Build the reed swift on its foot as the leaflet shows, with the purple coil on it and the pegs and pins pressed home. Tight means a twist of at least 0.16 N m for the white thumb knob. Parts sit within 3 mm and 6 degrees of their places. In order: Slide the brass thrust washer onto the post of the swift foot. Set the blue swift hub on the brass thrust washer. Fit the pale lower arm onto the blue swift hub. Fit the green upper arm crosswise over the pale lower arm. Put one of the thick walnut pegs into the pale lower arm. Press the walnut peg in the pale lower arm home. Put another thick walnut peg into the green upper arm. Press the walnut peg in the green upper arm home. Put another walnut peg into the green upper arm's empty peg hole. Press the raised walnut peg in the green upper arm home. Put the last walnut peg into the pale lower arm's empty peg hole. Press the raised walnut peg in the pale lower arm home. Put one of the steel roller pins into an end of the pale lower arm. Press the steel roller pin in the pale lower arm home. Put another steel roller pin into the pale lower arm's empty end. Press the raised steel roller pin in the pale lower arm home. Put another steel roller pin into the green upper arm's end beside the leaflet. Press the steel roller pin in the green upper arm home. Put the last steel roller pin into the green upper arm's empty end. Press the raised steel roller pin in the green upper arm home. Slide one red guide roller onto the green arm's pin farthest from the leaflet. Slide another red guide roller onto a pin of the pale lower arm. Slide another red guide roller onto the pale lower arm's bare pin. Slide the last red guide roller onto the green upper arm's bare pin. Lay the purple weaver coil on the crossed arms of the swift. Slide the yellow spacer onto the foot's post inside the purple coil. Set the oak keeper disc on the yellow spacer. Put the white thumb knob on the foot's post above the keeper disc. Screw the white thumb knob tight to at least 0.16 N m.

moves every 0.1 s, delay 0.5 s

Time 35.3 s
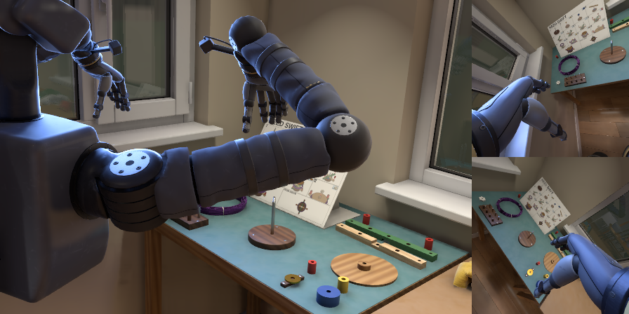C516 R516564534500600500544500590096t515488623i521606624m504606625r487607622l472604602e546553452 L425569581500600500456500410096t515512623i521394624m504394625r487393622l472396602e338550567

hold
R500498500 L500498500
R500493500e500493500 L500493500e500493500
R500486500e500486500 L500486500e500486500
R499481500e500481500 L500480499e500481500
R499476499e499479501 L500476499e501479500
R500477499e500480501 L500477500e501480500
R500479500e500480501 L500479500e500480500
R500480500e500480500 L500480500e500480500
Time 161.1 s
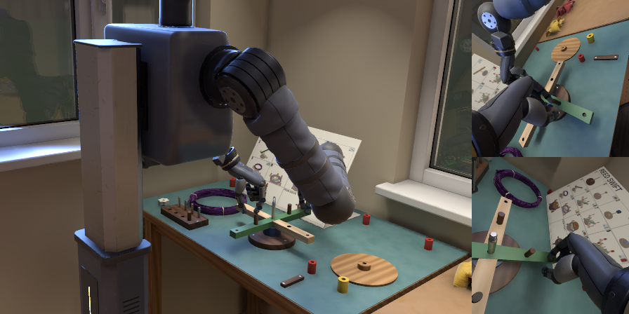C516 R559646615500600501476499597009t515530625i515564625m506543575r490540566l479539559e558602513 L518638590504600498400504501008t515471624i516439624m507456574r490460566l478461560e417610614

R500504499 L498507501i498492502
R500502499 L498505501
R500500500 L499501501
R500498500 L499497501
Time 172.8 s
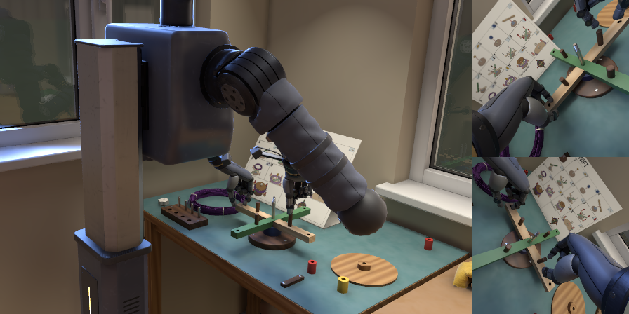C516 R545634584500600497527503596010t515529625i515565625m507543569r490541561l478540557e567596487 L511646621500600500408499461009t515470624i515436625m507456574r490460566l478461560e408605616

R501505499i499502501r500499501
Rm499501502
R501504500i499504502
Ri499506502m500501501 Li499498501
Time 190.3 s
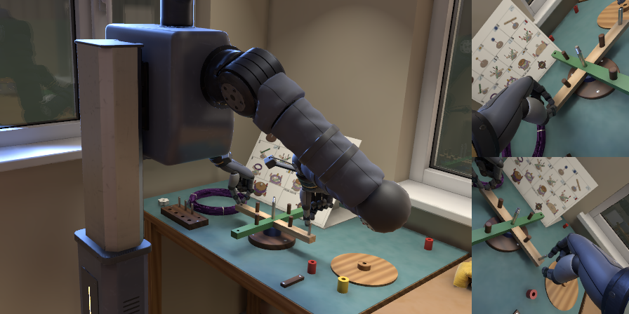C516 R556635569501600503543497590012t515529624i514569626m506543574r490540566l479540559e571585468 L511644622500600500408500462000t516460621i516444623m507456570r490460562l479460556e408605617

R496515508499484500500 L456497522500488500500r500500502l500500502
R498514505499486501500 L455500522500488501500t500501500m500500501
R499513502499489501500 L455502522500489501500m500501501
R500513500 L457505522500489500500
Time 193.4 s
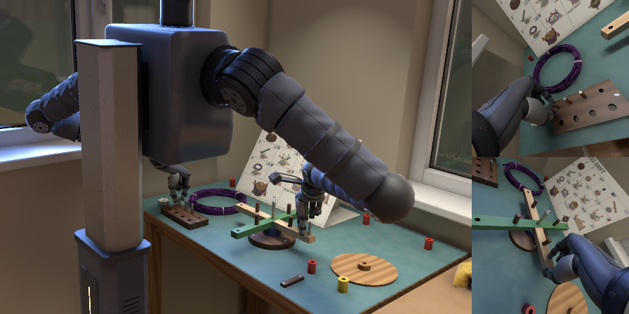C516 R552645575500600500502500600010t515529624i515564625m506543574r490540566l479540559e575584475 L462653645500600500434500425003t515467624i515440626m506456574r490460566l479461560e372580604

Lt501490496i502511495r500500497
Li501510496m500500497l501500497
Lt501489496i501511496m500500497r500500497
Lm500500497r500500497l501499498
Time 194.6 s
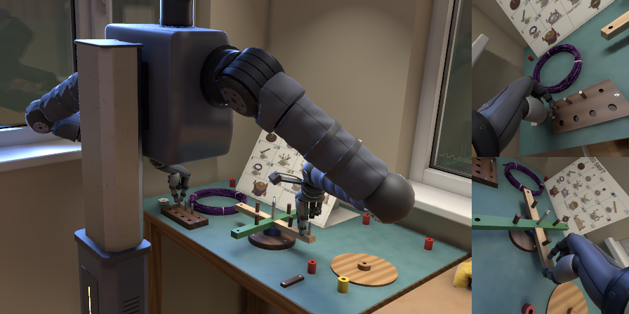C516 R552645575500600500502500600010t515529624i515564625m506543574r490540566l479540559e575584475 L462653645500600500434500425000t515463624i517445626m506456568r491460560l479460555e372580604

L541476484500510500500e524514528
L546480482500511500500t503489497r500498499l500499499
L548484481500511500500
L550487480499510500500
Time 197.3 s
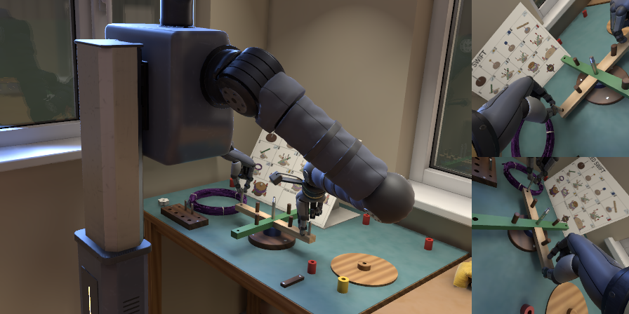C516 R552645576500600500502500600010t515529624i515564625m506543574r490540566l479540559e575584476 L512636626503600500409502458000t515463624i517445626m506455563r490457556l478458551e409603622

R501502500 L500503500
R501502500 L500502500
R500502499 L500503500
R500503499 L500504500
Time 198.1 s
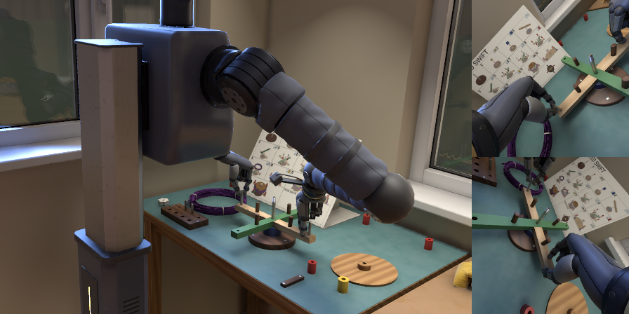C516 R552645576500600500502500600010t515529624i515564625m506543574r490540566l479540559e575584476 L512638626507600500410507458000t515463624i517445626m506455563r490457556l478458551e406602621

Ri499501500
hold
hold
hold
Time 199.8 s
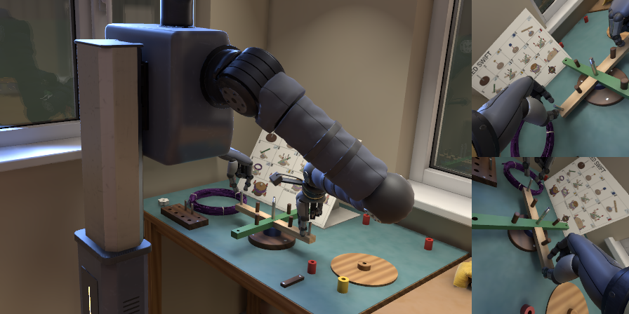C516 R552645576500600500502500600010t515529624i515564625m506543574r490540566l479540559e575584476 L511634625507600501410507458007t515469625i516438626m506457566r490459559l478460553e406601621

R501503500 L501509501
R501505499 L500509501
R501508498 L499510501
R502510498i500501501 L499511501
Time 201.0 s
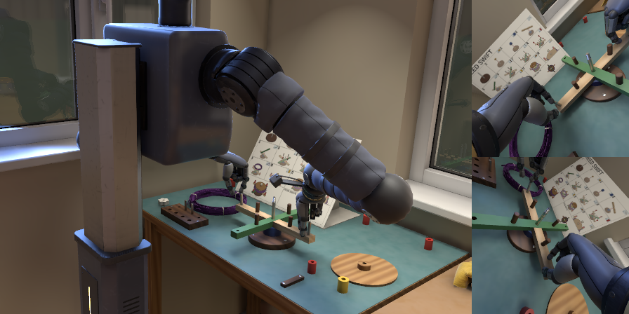C516 R552646576500600503501497600008t515529624i516562624m506543574r490540566l479540559e574584475 L508637624510600501410509458005t515469625i516440625m506457574r490460566l479461559e402600620

Ri499507501 Li499494501
hold
hold
Ri498507502 L499510502
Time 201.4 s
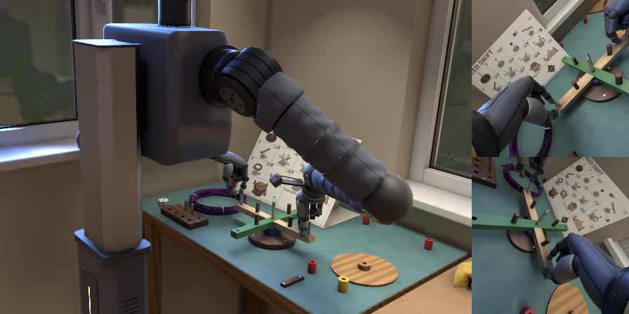C516 R552646576500600503501497600008t515529624i515562625m506543574r490540566l479540559e574584475 L508637624510599501410510458006t515469625i515439625m506457574r490460566l479461559e401600620

Ri498507502
Ri498508502
hold
R502511498 Li499497501
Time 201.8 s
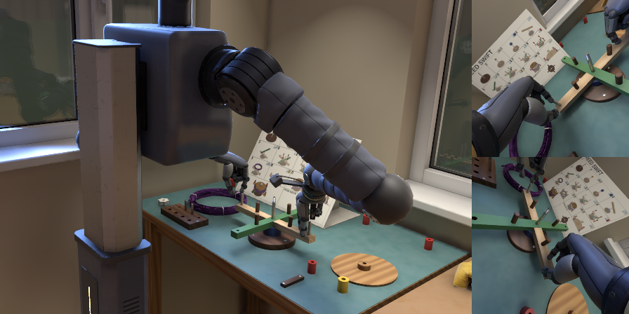C516 R552646576500600503501497600009t515529624i515563625m506543574r490540566l479540559e574584475 L508637624510599501410510458007t515469625i515437625m506456574r490460566l479461559e401600620

R501507498 L499506501i499498501
R500504499 L498504500
R500503499i499507501 L500504501
R499503499 L501503502i500499500
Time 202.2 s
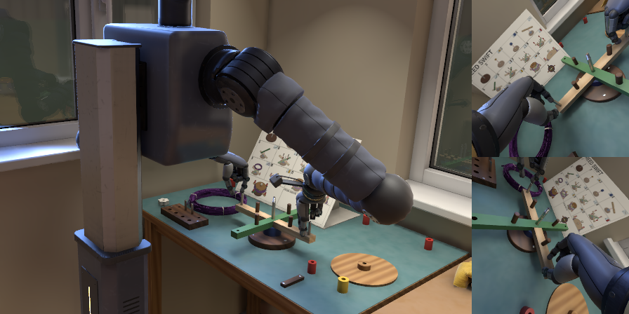C516 R552646576500600503501497600009t515529624i515563625m506543574r490540566l479540559e574584475 L508637624510599501410510458007t515469625i515436625m506456574r490460566l479461559e401600620

R498501499 L501500501i500499500
R498498500 L501497501i499500500
R500494501i499502500 L500492501
R498489500i500496499 L497488501500499501500i500502500
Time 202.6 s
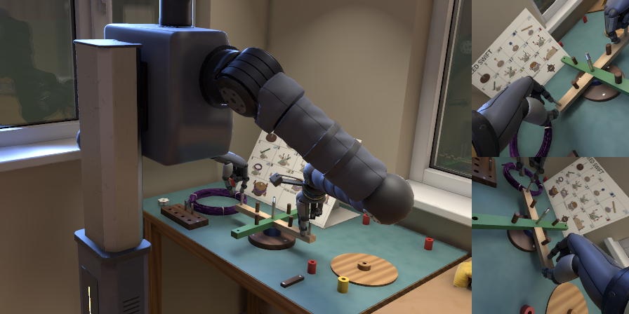C516 R552645576500600502502498600010t515529624i515565626m506543574r490540566l479540559e574584475 L508636624509600501410509458008t515469625i515436626m506456574r490460566l479461559e401600620

R490486500500499500500i501494499 L488488504500498501500
R480485500500498500500e502500505 L478491508500496501500
R468487501500498500500e499506509 L466497512500495501500
R458491502499497500500e493514513 L458503515499495502500
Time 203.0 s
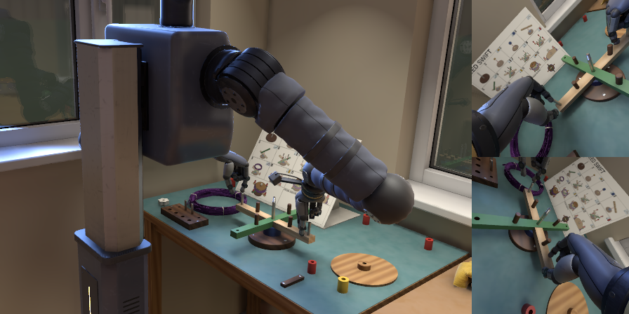C516 R552645576500600500502500600013t515529624i514571627m506543574r490540566l479540559e575584475 L508635624508600500410507458008t515469625i515436626m506456574r490460566l479461559e402600621

R453495502499497500500e488520516 L455507516499494502500
R452499502500497500500e485523517 L454511517500493502500
R453504501500497500500e482524517 L456514516500494503500
R458507501500497500500e481522515 L459517514500494503500
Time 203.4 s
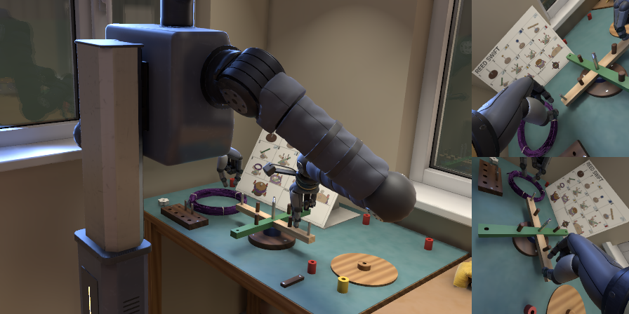C516 R546638575500600500500500600010t515529624i515565626m506543574r490540566l479540559e575583476 L501631627506600501411506454007t515468625i515437626m506456574r490460566l479461559e398597622

R468512501e483518510 L467519512500495502500
R478516501500499500500 L477520508500496501500
R490515500 L488518504
R498512500 L496514501500499501500
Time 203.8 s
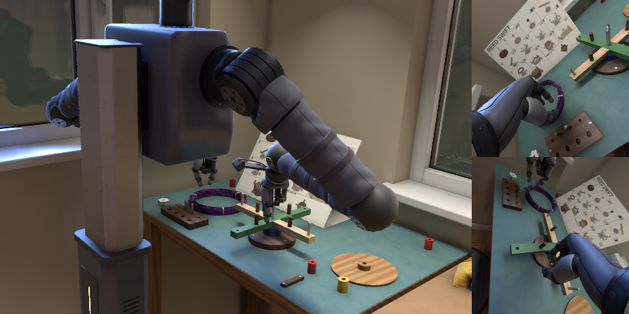C516 R525637576500600500495500600010t515529624i515565626m506543574r490540566l479540559e571591482 L481634634503600500416503446007t515468625i515437626m506456574r490460566l479461559e380580622

R501507500
L501502500
hold
hold
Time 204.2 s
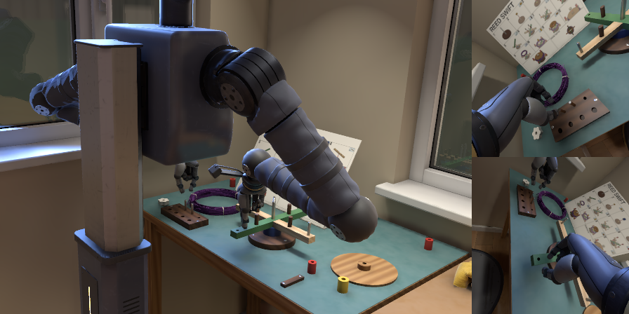C516 R513641576500600500493500600010t515529624i515565626m506543574r490540566l479540559e563599487 L468642637501600500419501441007t515469625i515437626m506456574r490460566l479461559e371570616

hold
L500504500
L500508500
L500512500
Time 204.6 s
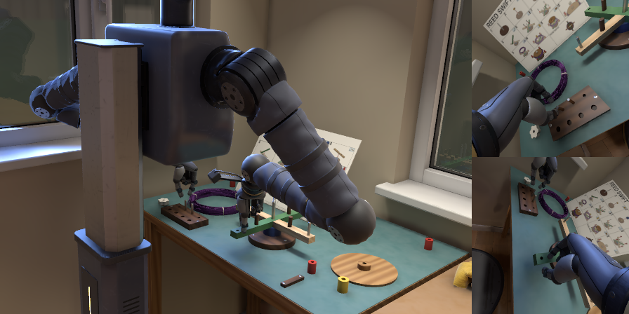C516 R512645576500600500493500600010t515529624i515565626m506543574r490540566l479540559e562600487 L468645638501600500420500440007t515469625i515437626m506456574r490460566l479461559e371572615

L500515500
L500513500
L500509500
L501505499
hold
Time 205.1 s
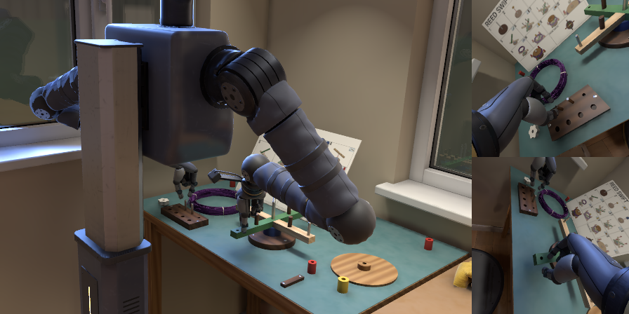C516 R512645576500600500493500600010t515529624i515565626m506543574r490540566l479540559e562600486 L468646638500600500420500440007t515469625i515437626m506456574r490460566l479461559e372573614

L500500500
hold
Lt500495500i501506500
Li501507500
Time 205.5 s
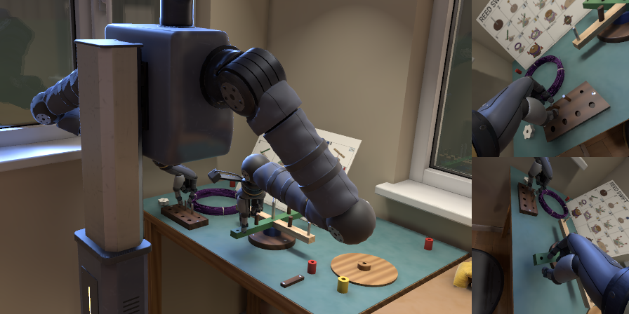C516 R512645576500600500493500600010t515529624i515565626m506543574r490540566l479540559e562600486 L468652638500600500420500440007t515469625i515437626m506456574r490460566l479461559e373576612

Lt500494500i501508500
Lt500495500i501508499
Lt500498499i501504498
Lt500494498i501508497m500500499r500500499l500500499
Lt501489496i502511496m500500497r500500497l501500497
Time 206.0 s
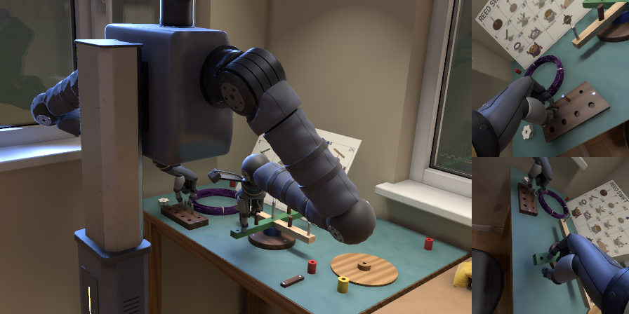C516 R512645576500600500493500600010t515529624i515565626m506543574r490540566l479540559e562600486 L468653638501600500420500440003t515466625i516440626m506456574r490460566l479461559e373577612

Lt501488496
Lm500500497r500500497l501499497
Lm500500497r500500497l501500497
Lt502493498i501508497m500500497l500500498
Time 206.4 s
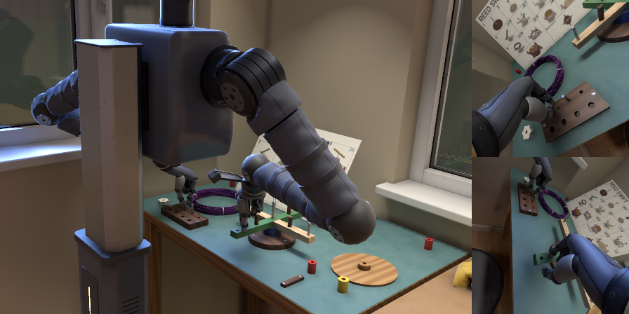C516 R512645576500600500493500600010t515529624i515565626m506543574r490540566l479540559e562600486 L468653638501600500420500440000t515464625i516445626m506456574r490460566l479461559e373577612

Lt501496499i500506498m500500497r500500497l500500498
Lm500500497r500499498l500499499
L500499500m500500499
L500494500
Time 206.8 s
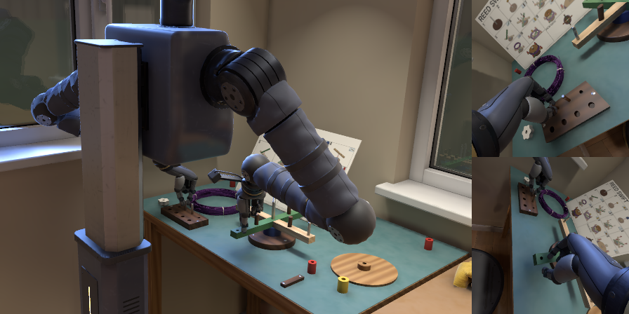C516 R512645576500600500493500600010t515529624i515565626m506543574r490540566l479540559e562600486 L468653638501600500420500440000t515463624i517445626m506456571r490460563l479461556e373577612

L500488500501501501500
L502480499e499487512
L508474498500502500500e501486517
L521472496499504500500e510497521
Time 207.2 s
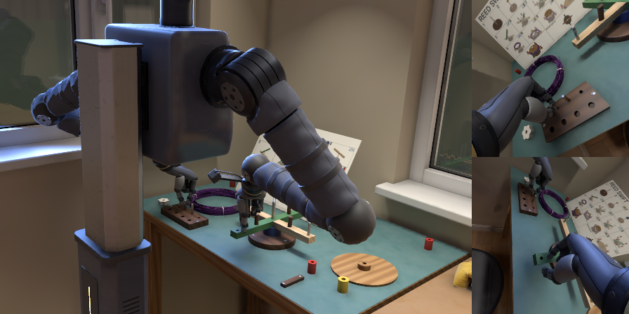C516 R512645576500600500493500600010t515529624i515565626m506543574r490540566l479540559e562600486 L468653638501600500420500440000t515464625i516445626m506456567r490460560l479460554e373577612

L534472493500505500500e521511524
R500500500 L543475491500506500500t502494498i501505498m500500501r499500501l500500501e531524522
L547479491500506500500i501506498
L549483490499506500500i501505498
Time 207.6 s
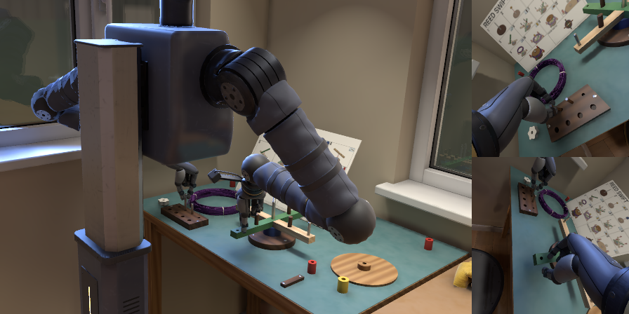C516 R512645576500600500493500600010t515529624i515565626m506543574r490540566l479540559e562600486 L469646638500600501419500441000t515464625i516445626m506456567r491459559l479460554e372574615

L550485490499506500500
L551487490500506499500
L552488489500506499500
L552490490500506499500
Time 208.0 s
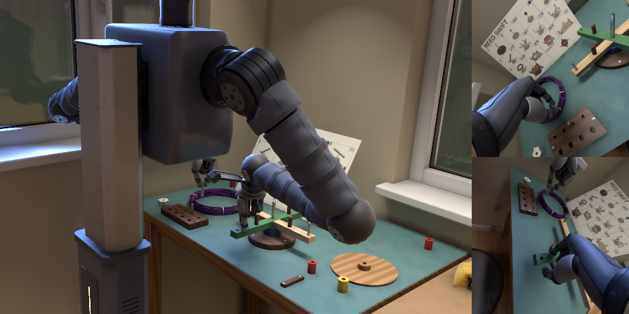C516 R512645576500600500493500600010t515529624i515565626m506543574r490540566l479540559e562600486 L484635635500600500415500448000t515464624i516445626m506456567r490459560l479460554e380578624

L551492490500506499500
L551494489500506500500
L551495489500506500500t501494498i501507498
L551498490500506499500t501494499
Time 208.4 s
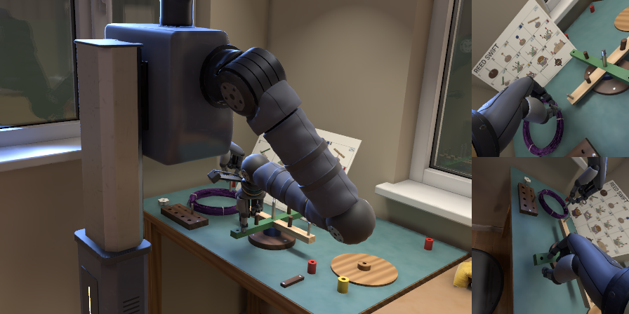C516 R512645576500600500493500600010t515529624i515565626m506543574r490540566l479540559e562600486 L506629631500600500410500456000t516463624i516445626m506456568r490459560l479460554e402594629

L551501490500506499500t501493498m500500499r500499499
L549505490500506499500t501492498i501508498m500500498l500499499
L545509491500506499500t501491497i501509497r500499498l500499498
L535515493500505499500t502490497i502510497m500500497r500499497
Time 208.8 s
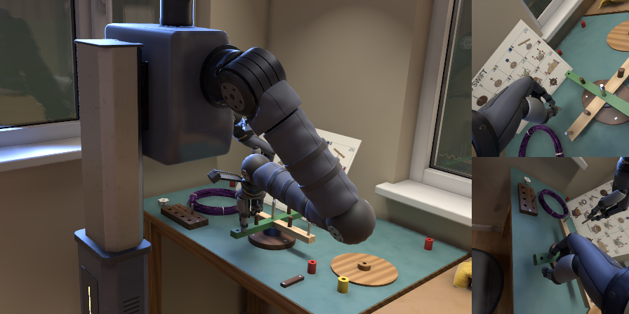C516 R512645576500600500493500600010t515529624i515565626m506543574r490540566l479540559e562600486 L526626627499600500407499463000t516463624i516445626m506456568r490459560l479460554e428603630

L523519495500503499500t502489497i502511496l500499498
L510518498500502499500m500499498r500499498
L502514500m500499498
L499508500t501491497i501509497
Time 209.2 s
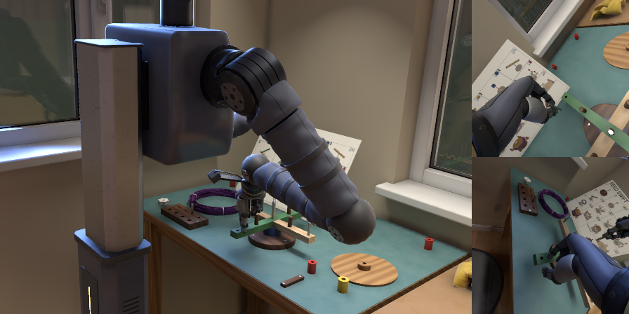C516 R512645576500600500493500600010t515529624i515565626m506543574r490540566l479540559e562600486 L552627623499600500404499474000t515463624i516445626m506456566r490458560l478459554e451604628

L499503500t501494498i501506498m500500501
Lt501495498i500505498r500501501l501501501
Lm500501503r500501502l501501502
Lm500501503r500501503
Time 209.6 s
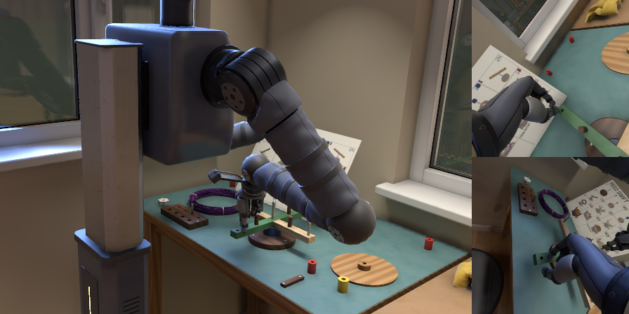C516 R512645576500600500493500600010t515529624i515565626m506543574r490540566l479540559e562600486 L561633621500600500402500478000t516463625i517445626m506456564r490458557l478458552e459604625

Ll500501502
hold
L500500500
hold
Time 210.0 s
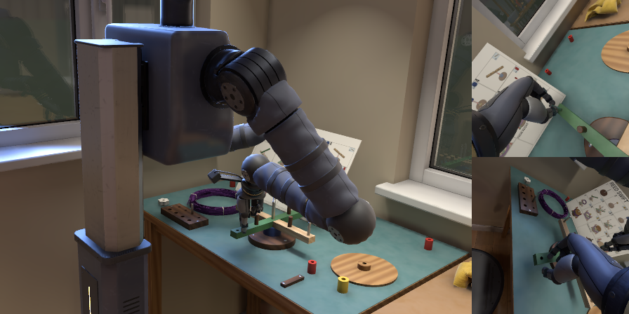C516 R512645576500600500493500600010t515529624i515565626m506543574r490540566l479540559e562600486 L560636621500600500402500478000t515463624i516445626m506455564r490457557l478458552e458604625

hold
R500501499 L500501500501500499500
R501501499 L500502501501500498500
L500502501501500497500
L500502501
L500503500501500499500
L500504500501500499500
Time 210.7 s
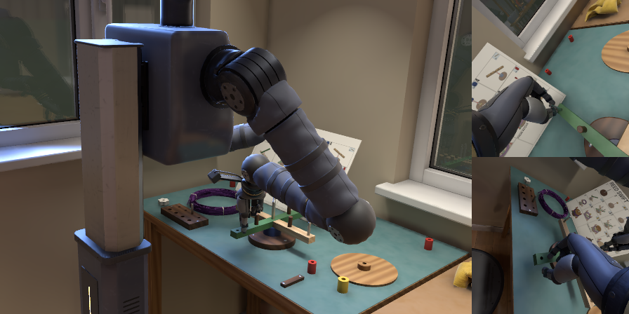C516 R512645576500600500493500600010t515529624i515565626m506543574r490540566l479540559e562600486 L560636621500600500402500478000t515463624i516445626m506456567r490459560l478460554e458604625

R500501500 L500504500
R500502500 L500503500
R500502500 L500503500
R500502499500499501500 L500503500
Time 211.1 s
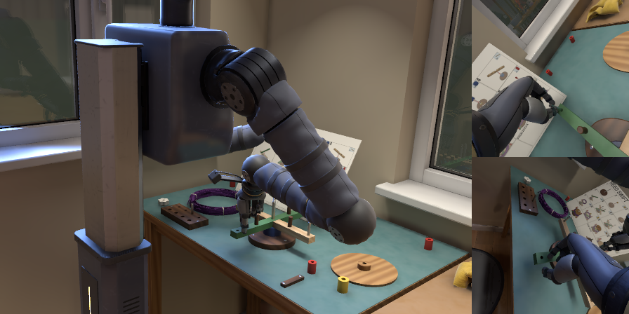C516 R513645576500600500493500600010t515529624i515565626m506543574r490540566l479540559e562600486 L560637622503600501402504478000t515463624i516445626m506456567r490459560l478460554e457605624

R500503499 L499503500
R501503499500500500500i500499500 L499503500m500500501l501500500
Lt501494498i501507498
Lt501493498i501508498m500500499r500500499l501499499
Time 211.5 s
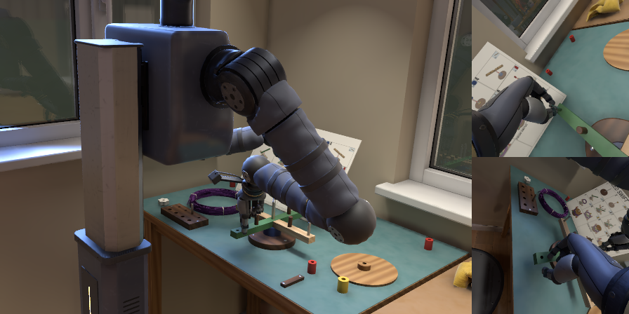C516 R513645576500600500493500600010t515529624i515565626m506543574r490540566l479540559e562600486 L561638622504600502403505478000t515463624i516445626m506456567r490459560l478460554e456606624

Lt501492498i501509497m500499498r500499498l500499498
Lt501491497i502510496m500500497
Lt501489497i502511496m500500497r500499498l500499498
Lm500499497r500499498
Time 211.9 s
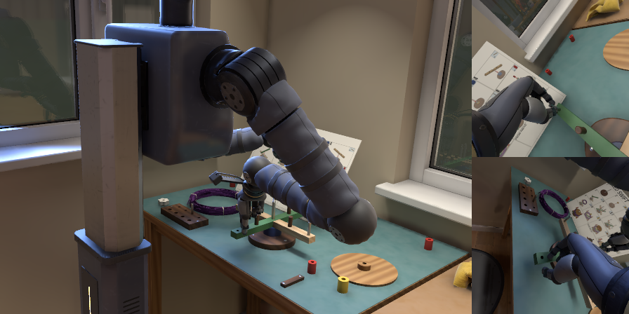C516 R513646576500600500492500600010t515529624i515564625m506543574r490540566l479540559e562600485 L561639622505600502403505478000t516463624i516445626m506456567r490459560l478460554e456606624

Lt501490497
hold
Ri499501500 Lt501493498i501508498
R500501500 L500500500t500497499i500503499
